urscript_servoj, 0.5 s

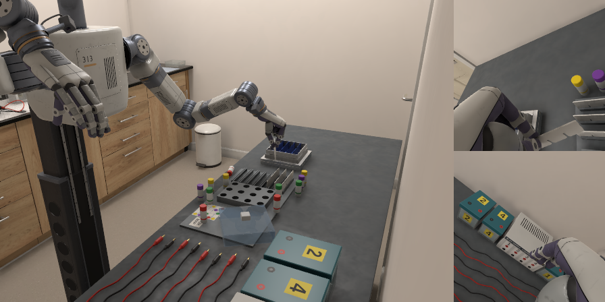R joints 101 87 -72 123 -95 85 -144, 444 -375 423, 0 0 -100, 100 0 0, 96, tips 15 -12 123, 21 106 124, 4 106 125, -13 107 122, -28 104 102. L joints 16 32 -4 105 9 -87 38, 559 395 126, 2 3 -100, -85 -52 -3, 0, tips 15 -39 125, 17 -51 125, 6 -44 64, -10 -41 57, -21 -41 52. Torso joints 826. Base. Camera 985 -832 632, -42 82 -38, 89 45 -1
servoj([1.7714, 1.5126, -1.2488, 2.1470, -1.6588, 1.4818, -2.5071]) # right
rq_move(0) # right
set_thumb([0.015, -0.012, 0.123]) # right
set_index([0.021, 0.106, 0.124]) # right
set_middle([0.004, 0.106, 0.125]) # right
set_ring([-0.013, 0.107, 0.122]) # right
set_little([-0.028, 0.104, 0.102]) # right
servoj([0.2785, 0.5522, -0.0776, 1.8324, 0.1611, -1.5182, 0.6663]) # left
rq_move(255) # left
set_thumb([0.015, -0.039, 0.125]) # left
set_index([0.017, -0.051, 0.125]) # left
set_middle([0.006, -0.044, 0.064]) # left
set_ring([-0.010, -0.041, 0.057]) # left
set_little([-0.021, -0.041, 0.052]) # left
set_torso([0.826])
set_base([0.000, 0.000, 0.0000])

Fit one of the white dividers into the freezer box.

servoj([0.3395, 0.5176, -0.0415, 1.7133, -0.0587, -1.6243, 0.8788]) # left
set_thumb([0.016, -0.050, 0.121]) # left
set_index([0.018, -0.047, 0.123]) # left
set_middle([0.006, -0.045, 0.063]) # left
set_ring([-0.010, -0.043, 0.056]) # left
set_base([0.000, 0.000, 0.0003])
